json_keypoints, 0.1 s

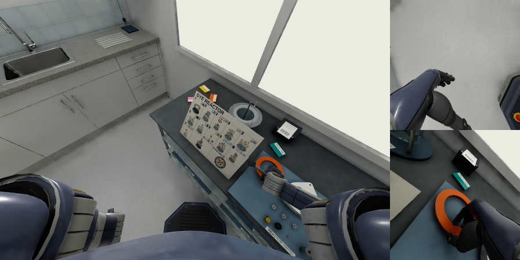R 319 -356 826, 0 0 -100, 70 -71 0, 9, tips 15 30 124, 15 62 125, 7 44 71, -10 40 63, -21 40 57. L 29 467 574, -38 -44 -81, -38 -73 57, 96, tips 15 12 123, 21 -106 124, 4 -106 125, -13 -107 122, -28 -104 102. Base. Camera 103 2 1550, 57 2 -82, 4 -100 0
{"right": {"points": [318.8, -355.5, 946.0, 308.7, -345.7, 826.0, 328.7, -366.0, 826.1], "thumb": [15.5, 29.7, 123.7], "index": [15.3, 62.2, 124.8], "middle": [6.6, 44.2, 71.3], "ring": [-10.1, 40.0, 63.0], "little": [-21.2, 39.8, 56.5]}, "left": {"points": [74.8, 520.1, 671.1, 6.7, 425.1, 606.9, 50.9, 509.3, 540.4], "thumb": [15.1, 12.0, 123.1], "index": [21.1, -105.7, 124.2], "middle": [4.0, -106.2, 125.3], "ring": [-12.5, -106.9, 121.5], "little": [-28.1, -104.4, 102.2]}, "base": [0.0, 0.0, 0.000]}

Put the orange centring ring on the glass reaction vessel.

{"right": {"points": [318.3, -355.5, 962.9, 311.3, -348.9, 842.9, 325.4, -363.1, 842.9], "thumb": [16.4, 49.6, 117.0], "index": [18.5, 43.2, 117.3], "middle": [6.6, 44.2, 69.0], "ring": [-10.1, 40.0, 60.8], "little": [-20.3, 40.1, 55.0]}, "left": {"points": [74.9, 520.3, 671.0, 6.8, 425.2, 607.0, 51.0, 509.3, 540.3]}}
